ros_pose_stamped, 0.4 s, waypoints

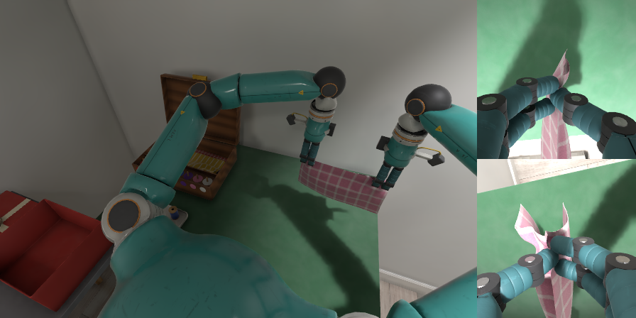R 513 -212 999, 1 1 -100, -100 -1 -1, 0, tips 0 -7 142, 12 3 144, -12 5 144. L 510 -21 1001, 2 1 -100, 100 0 2, 0, tips 0 3 145, 12 -6 146, -12 -8 147. Base. Camera -35 -114 1479, 62 39 -68, 51 -86 -3
right_pose: {position: {x: 0.5134, y: -0.2119, z: 0.9987}, orientation: {x: -0.709, y: 0.705, z: -0.001, w: 0.009}}
right_gripper: {position: 0.0000}
right_thumb: {thumb_x: 0.0000, thumb_y: -0.0068, thumb_z: 0.1422}
right_index: {index_x: 0.0115, index_y: 0.0030, index_z: 0.1445}
right_middle: {middle_x: -0.0115, middle_y: 0.0052, middle_z: 0.1437}
left_pose: {position: {x: 0.5097, y: -0.0211, z: 1.0008}, orientation: {x: 0.705, y: 0.709, z: 0.011, w: 0.004}}
left_gripper: {position: 0.0000}
left_thumb: {thumb_x: 0.0000, thumb_y: 0.0032, thumb_z: 0.1454}
left_index: {index_x: 0.0115, index_y: -0.0060, index_z: 0.1463}
left_middle: {middle_x: -0.0115, middle_y: -0.0080, middle_z: 0.1466}
base: {forward: 0.0000, left: 0.0000, turn_left: 0.000}

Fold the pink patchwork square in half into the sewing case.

right_pose: {position: {x: 0.5135, y: -0.2134, z: 0.9988}, orientation: {x: -0.708, y: 0.706, z: -0.002, w: 0.008}}
right_thumb: {thumb_x: 0.0000, thumb_y: 0.0120, thumb_z: 0.1312}
right_index: {index_x: 0.0115, index_y: -0.0130, index_z: 0.1360}
right_middle: {middle_x: -0.0115, middle_y: -0.0084, middle_z: 0.1371}
left_pose: {position: {x: 0.5096, y: -0.0196, z: 1.0007}, orientation: {x: 0.705, y: 0.709, z: 0.012, w: 0.002}}
left_thumb: {thumb_x: 0.0000, thumb_y: -0.0236, thumb_z: 0.1279}
left_index: {index_x: 0.0115, index_y: 0.0148, index_z: 0.1349}
left_middle: {middle_x: -0.0115, middle_y: 0.0143, middle_z: 0.1349}
base: {forward: 0.0000, left: 0.0014, turn_left: 0.003}
